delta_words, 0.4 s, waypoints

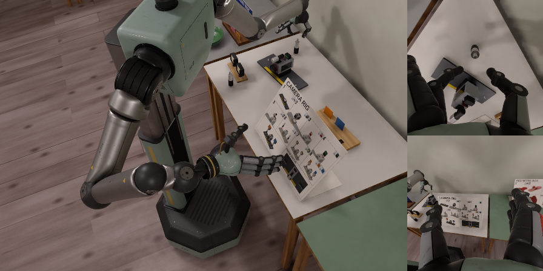R 65 773 546, 83 23 50, 52 0 -86, 126, tips 0 -75 145, 23 74 147, 0 74 147, -23 74 147. L 364 1155 1511, 3 100 3, 90 -2 -43, 44, tips 0 31 144, 23 -102 129, 0 -30 146, -23 -102 129. Base. Camera 2082, -9 79 61, 99 11 0

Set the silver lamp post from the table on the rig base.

R right 0 tipaway 0 L right 8 down 13 away 19 tipnear 2 ccw 4 tipleft 2 open 1t500501500i500500500m500500500r500500500
